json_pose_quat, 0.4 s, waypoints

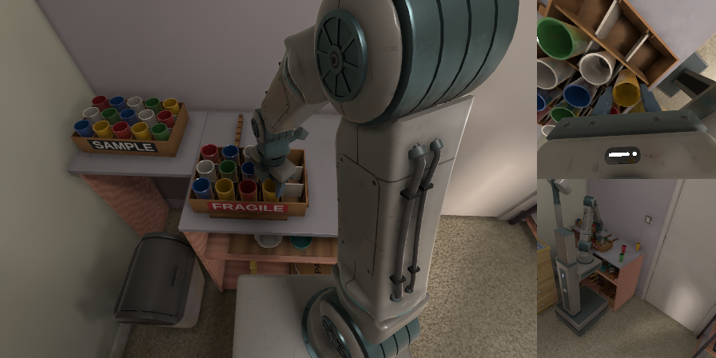R 392 141 99, 0 0 -100, -74 -68 0, 48. Base. Head 0 54. Camera -4 150 685, 58 0 -81, 0 -100 0
{"arm": {"position": [0.392, 0.141, 0.099], "rotation": [0.001, -0.916, 0.401, -0.001], "gripper": 0.048}, "base": [0.000, 0.000, 0.000], "head": [0.000, 0.950]}

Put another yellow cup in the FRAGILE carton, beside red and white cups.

{"arm": {"position": [0.392, 0.141, 0.089], "rotation": [-0.001, -0.916, 0.401, -0.002], "gripper": 0.042}, "base": [0.000, 0.000, -0.001], "head": [0.005, 0.949]}
